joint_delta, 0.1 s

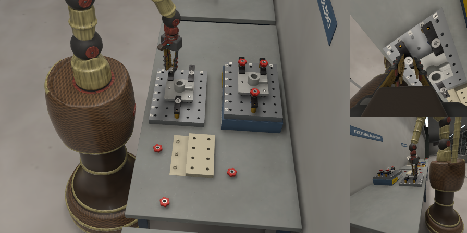R joints -34 3 41 114 0 23 -26, 357 223 115, -1 0 -100, 86 -51 -1, 26. Torso joints 272. Base. Camera 494 -1280 1427, -5 67 -74, 100 8 0

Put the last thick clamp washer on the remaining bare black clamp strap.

R500502502499499496501491 B500500500
